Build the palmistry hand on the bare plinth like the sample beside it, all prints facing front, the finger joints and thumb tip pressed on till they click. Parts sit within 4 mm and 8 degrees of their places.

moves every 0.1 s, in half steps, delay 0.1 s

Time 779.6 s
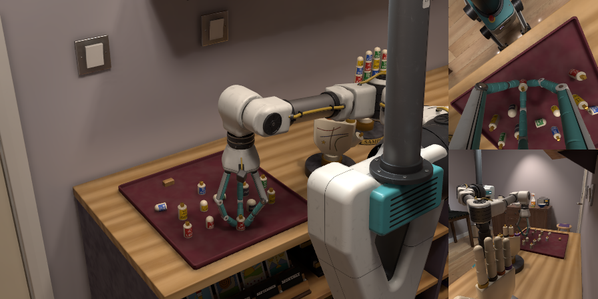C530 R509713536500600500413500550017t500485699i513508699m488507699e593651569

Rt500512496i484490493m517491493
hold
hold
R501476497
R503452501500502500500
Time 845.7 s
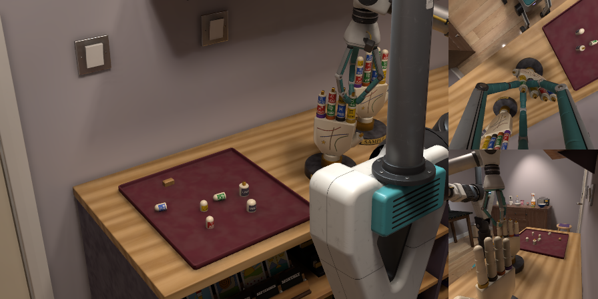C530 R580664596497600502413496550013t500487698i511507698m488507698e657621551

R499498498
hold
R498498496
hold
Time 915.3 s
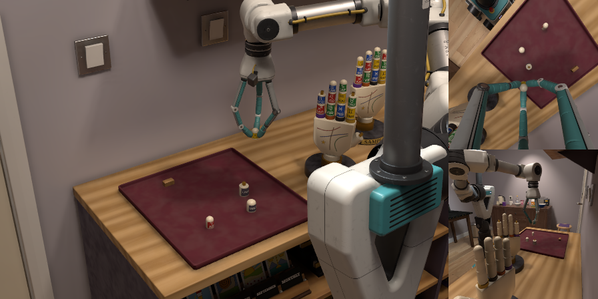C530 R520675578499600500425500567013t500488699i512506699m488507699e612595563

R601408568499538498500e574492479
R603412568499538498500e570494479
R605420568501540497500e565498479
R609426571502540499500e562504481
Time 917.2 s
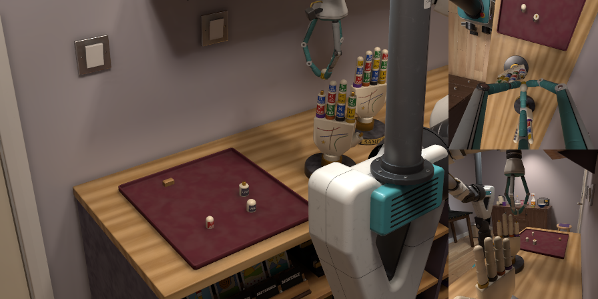C530 R563650606500600500469500595013t500488698i511507699m488507699e637596555

hold
hold
Rt500510497i482492493
hold
hold
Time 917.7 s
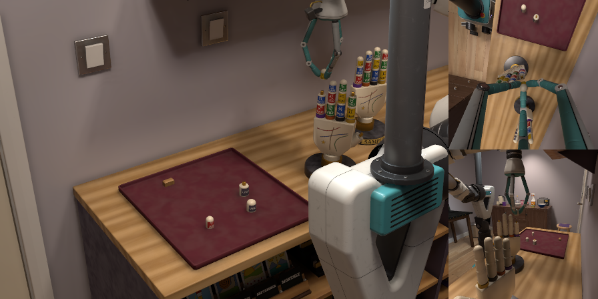C530 R562650606500600500469500595013t500488699i511507699m488507699e637596555

R488508481499500503500
R474522461497500504500
R457538436494500505500
R443550417492500506500e504510503
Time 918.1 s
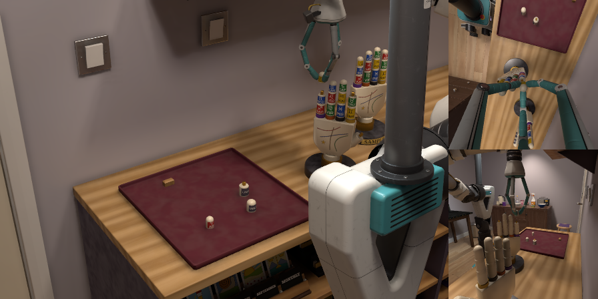C530 R560652603499600499469500595013t500488699i511507699m488507699e638597556

R434560403491500509500
R432566398489500510500
R432576400489500510500
R435586405487502511500t500511496i482490492m519491492
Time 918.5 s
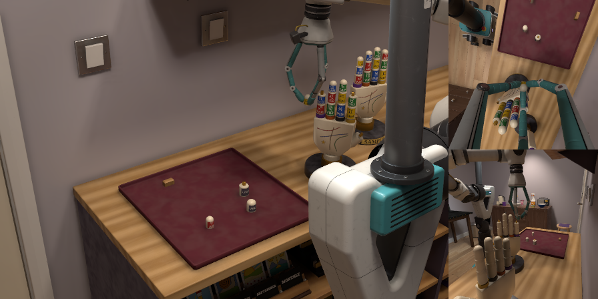C530 R549662588495600495469504595013t500488699i511507699m488507699e638598556

R442598415490502512500t500510497i483490493m517492493e495530513
R448608423488502512500t500511496i482490492m519491492e495532513
R459618435490500512500
R464626446489500510500t500513495i479489490m520489491
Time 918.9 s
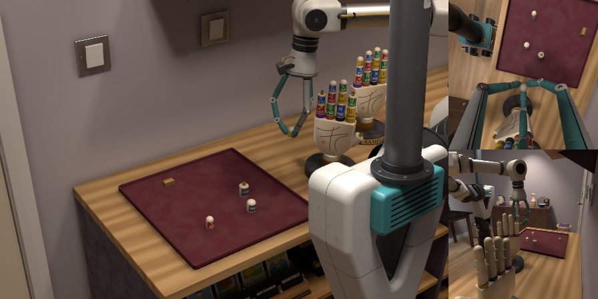C530 R540678575489599489469507595013t500488699i511507699m489507699e636602558

R471632454489500510500t500510497i483491493m517491493
R475632459489500510500e491550518
R480620465491500509500
R485602474495500507500t500511496i482490492m518491492
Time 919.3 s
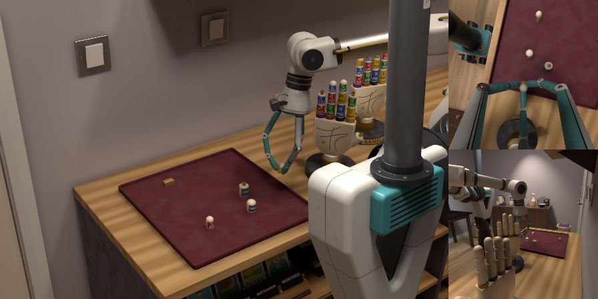C530 R534699568485597483469512594013t500488699i511507699m488507699e634609562

R490574485t500510497i483491493m517492493
R496550491
R497534495
R500524496
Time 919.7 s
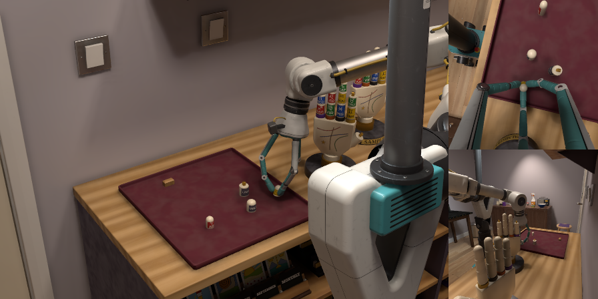C530 R533712565482597481469513594013t500488699i511506699m488507699e632614564

hold
R501506497
hold
hold
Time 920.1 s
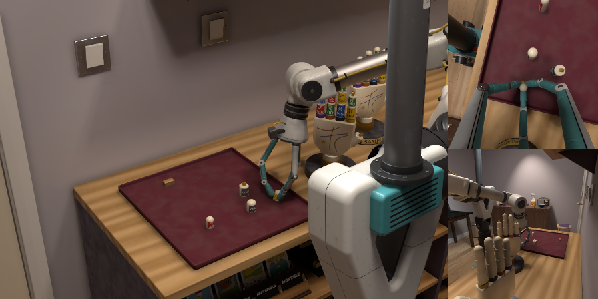C530 R533714565482597481469512594013t500488699i511506699m489507699e632616564

hold
Rt500505498i491496497m508496497
Rt500501500i499500500m500500501
Rt500499500i501501500m499500500
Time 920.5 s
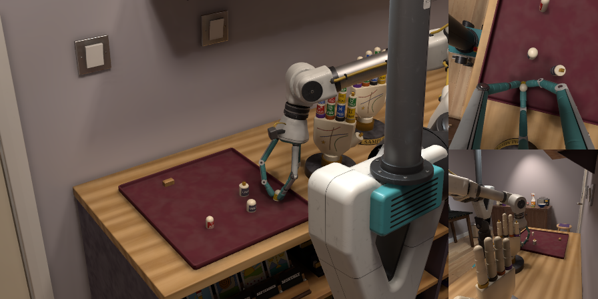C530 R533714565482597481469512594013t500487699i512506699m488507699e632616564

Rt500498500i501501500m499501500
Rt500498500i501501500m498501500
Rt500497500i502501500m498501500
Rt500494500i505503500m495503500
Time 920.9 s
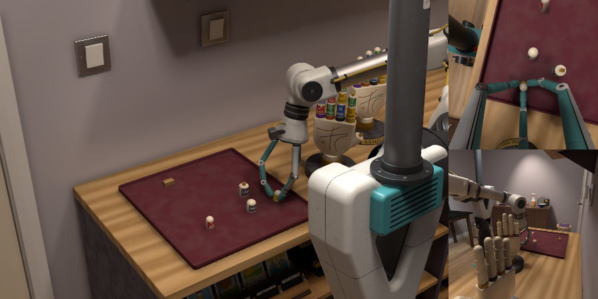C530 R533714565482597481469512594018t500485699i514508699m486508699e632616564

Ri504503500
hold
Rt500499500
R499484498
R499460498
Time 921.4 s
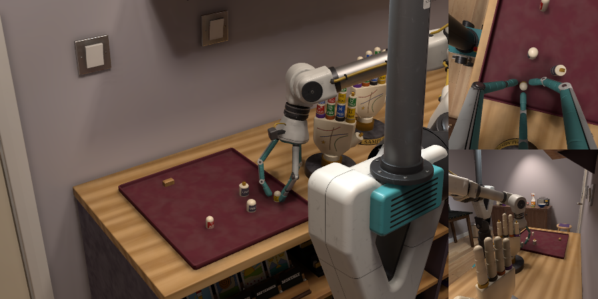C530 R533714565482597481469512594029t500479699i518511699m482511699e632616564

R498440496504502498500
R496432496509504491500e493462495
R495438494516506483500
R492450493523506475500
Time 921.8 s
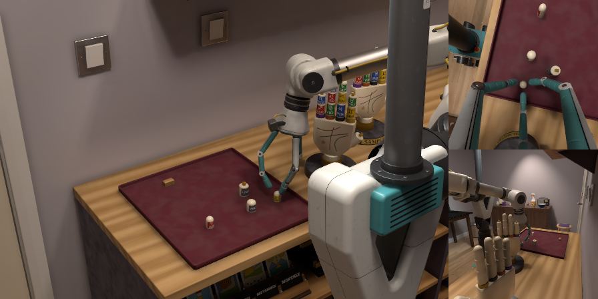C530 R533707565483597483469511595029t500479699i518511699m482511699e633613563

R492472493527506473500
R493494495524506477500
R496508496517504485500
R498508496509504491500
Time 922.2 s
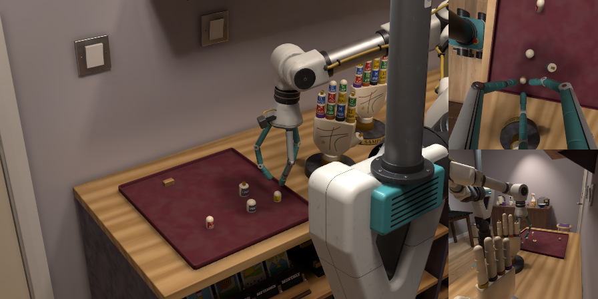C530 R533702565496600496474503596029t500479699i518511699m482511699e624605564

hold
hold
hold
hold
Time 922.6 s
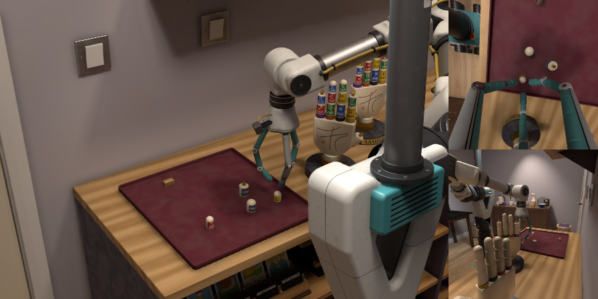C530 R533703565500600500475500597029t500479699i518511699m482511699e621604565

hold
hold
R499500498
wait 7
R499510494502508499500
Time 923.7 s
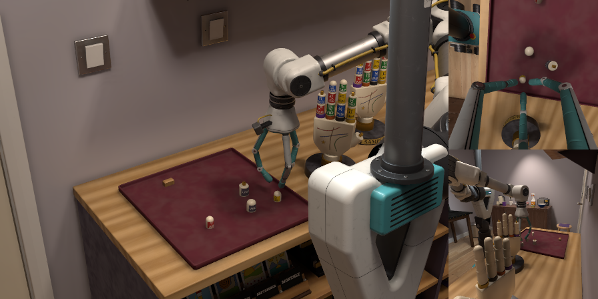C530 R533704566500600499475500597029t500479699i518511699m482511699e621604565

R498526492502516499500
R497542490500516500500
R499550494500512500500e490518507
R500546496
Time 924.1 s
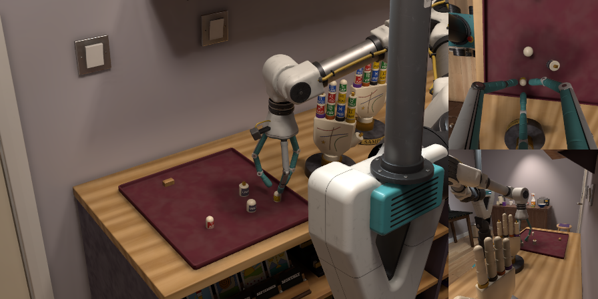C530 R532708565500600500482500598029t500479699i518511699m482511699e620606565

R498536496
R498522496
hold
hold
